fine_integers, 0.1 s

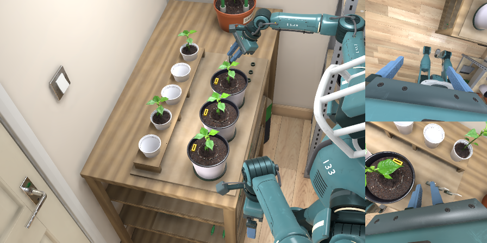R 499 -532 1002, 52 11 -84, 57 -79 25, 22. L 279 178 1125, 0 0 -100, -1 -100 0, 110. Base. Camera 227 649 2111, 26 -57 -78, -95 -29 -11
49948,-53222,100232,27725,10000,8512,2169,27944,17750,112534,-31408,115,29,11000,0,0,0

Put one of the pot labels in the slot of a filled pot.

50841,-53550,99893,26944,13570,6439,2169,27972,17762,112517,-31408,115,36,11000,8,9,0
